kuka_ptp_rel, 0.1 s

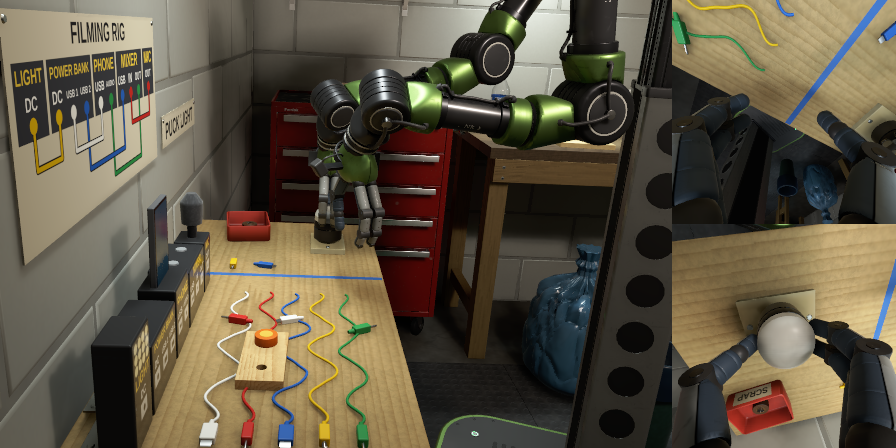R joints -44 29 52 -29 -94 -64, 488 124 864, -4 14 -99, -33 93 15, 48, tips 0 -33 145, 12 32 146, -12 32 146. L joints 30 -15 112 38 -84 108, 377 317 908, 0 0 -100, 74 -67 -1, 70, tips 0 44 145, 12 -43 147, -12 -43 147. Torso joints 754. Camera 89 1283 1232, 30 -91 -30, -94 -33 5

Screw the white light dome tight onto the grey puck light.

R: PTP_REL {A1 0.66, A2 1.26, A3 -2.18, A4 5.17, A5 -2.80, A6 11.43}
R: GRIP(33.1)
L: GRIP(69.6)
